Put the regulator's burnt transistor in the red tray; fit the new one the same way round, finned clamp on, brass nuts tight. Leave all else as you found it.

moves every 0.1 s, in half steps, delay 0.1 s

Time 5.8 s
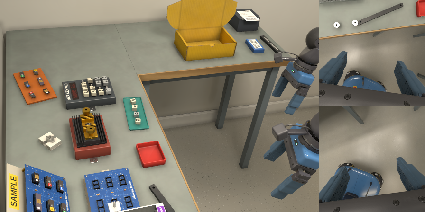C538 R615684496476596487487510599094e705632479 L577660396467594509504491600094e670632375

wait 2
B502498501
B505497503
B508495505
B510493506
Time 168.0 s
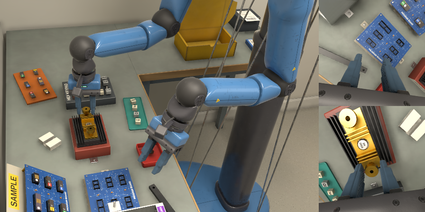C538 R457700491500600501402500479033e517642543 L508686423462590477426485565040e598648477

R500498500498382499500
R500498500500384500500
R500500500500384500500
R500500500500382500500
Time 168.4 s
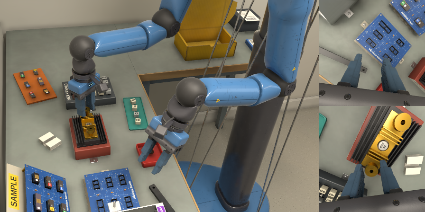C538 R457699491500600500455500411033e517642543 L508686423462590477426485565040e598648477

R500500500499382502500
R502498501500382500500
R502498501500382500500
R500500500500382500500
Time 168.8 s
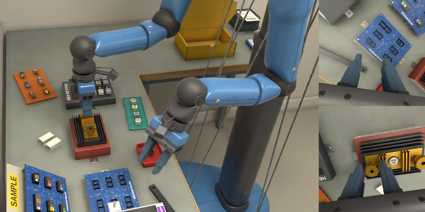C538 R457699491500600500542500409033e517642543 L508686423462590477426485565040e598648477

R500500500500382500500
R500498500500382500500
R500498500500382500500
R500500500500384500500
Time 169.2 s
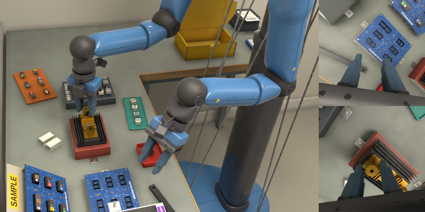C538 R457699491500600500597500476033e517642543 L508687423462590477426485565040e598648477

R500500500500384500500
R500500500500382500500
R500498500500382500500
R500498500500382500500
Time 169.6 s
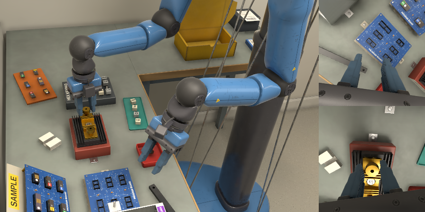C538 R457699491500600500579499561033e517642543 L508686423462590477426485565040e598648477

R500500500499382502500
R502500501499382502500
R502500501500382500500
R500498500500384500479
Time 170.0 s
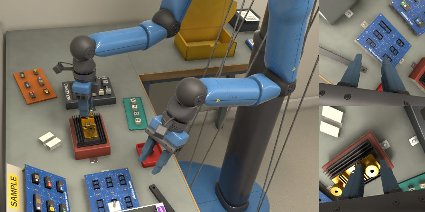C538 R457699491500600500502500600033e517642543 L508687423462590477426485565040e598648477

R500498500500418500500
R500500500500466500500
hold
R500500500500502500500
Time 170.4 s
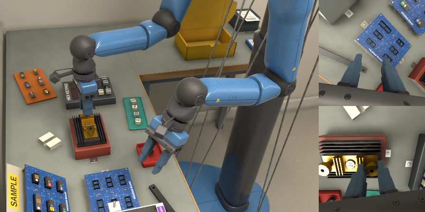C538 R457699491500600500455500589025e517642543 L508686423462590477426485565040e598648477

R500500500500536500500
R500500500500584500500
R500500500500612500500
R500500500500618500500
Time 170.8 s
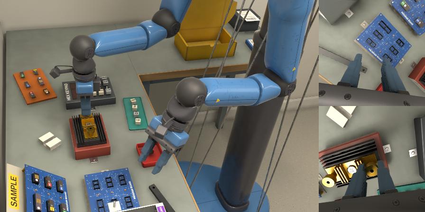C538 R457699491500600500495500600024e517642543 L508687423462590477426485565040e598648477

R500500500500618500500
R500500500500616500500
R500500500500616500500
R500500500500618500500
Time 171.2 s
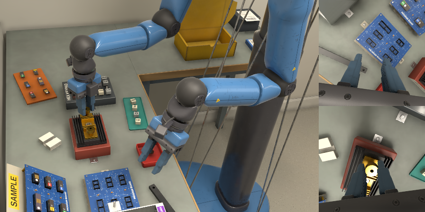C538 R457699491500600500575500567024e517642543 L508686423462590477426485565040e598648477

R500500500500618500500
R500500500500618500500
R500500500500618500500
R500500500500618500500
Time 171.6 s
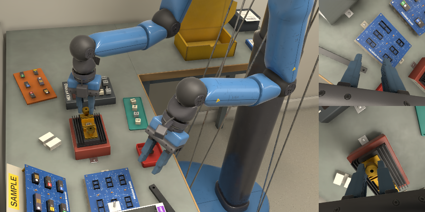C538 R457699491500600500599500483024e517642543 L508686423462590477426485565040e598648477

R500500500500618500500
R500500500500618500500
R500500500500618500500
R500500500500618500500
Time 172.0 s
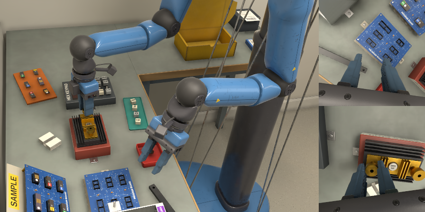C538 R457699491500600500548500412024e517642543 L508686423462590477426485565040e598648477

R500500500500618500500
R500500500500618500500
R500500500500618500500
R500500500500618500500
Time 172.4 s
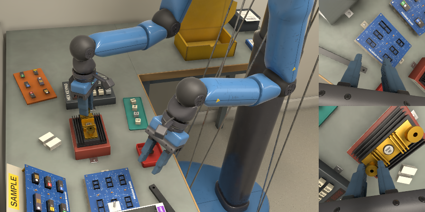C538 R457699491500600500461500408024e517642543 L508686423462590477426485565040e598648477

R500500500500618500500
R500500500500618500500
R500500500500618500500
R500500500500616500500
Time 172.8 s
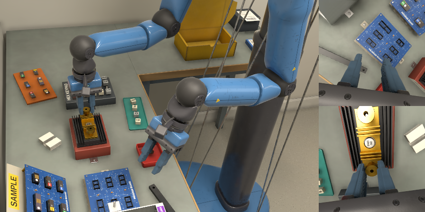C538 R457699491500600500404500473024e517642543 L508686423462590477426485565040e598648477

R500500500500582500500
R500500500500534500500
hold
hold
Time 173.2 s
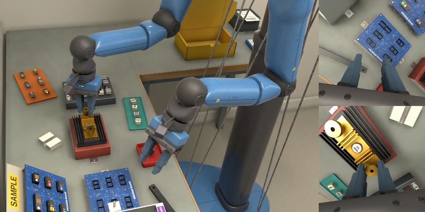C538 R457699491500600500402500521024e517642543 L508686423462590477426485565040e598648477

R500500500500500500510
R500500500500500500509
hold
hold
R500500500500484500500
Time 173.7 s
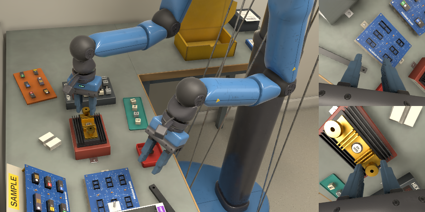C538 R457699491500600500402500521034e517642543 L508687423462590477426485565040e598648477

R500500500500440500500
R500500500500400500500
R500500500500386500500
R500498500500384500500
